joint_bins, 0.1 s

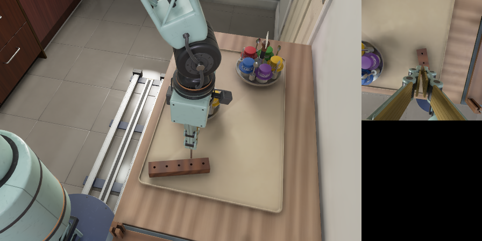R joints 68 27 130 1 22 21, 243 -520 984, 1 -1 -100, -100 -1 -1, 4. Torso joints 156. Camera -180 -590 1684, 57 13 -81, 23 -97 0

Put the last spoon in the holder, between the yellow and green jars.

121 126 125 125 134 148 0 128
